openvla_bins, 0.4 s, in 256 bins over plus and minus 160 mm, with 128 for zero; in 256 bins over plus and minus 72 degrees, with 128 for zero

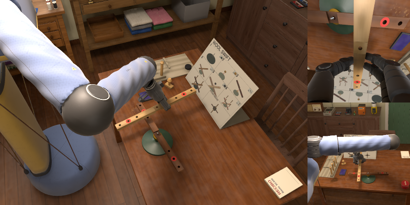R 54 5 1289, 39 46 80, -46 -66 60, 24, tips 0 -23 176, 15 23 178, -15 23 177. Base. Camera 1917, 1 -64 -77

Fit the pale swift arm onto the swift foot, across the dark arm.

130 192 108 127 122 133 14 128 128 128 128 128 128 128 128 128 128 128 128
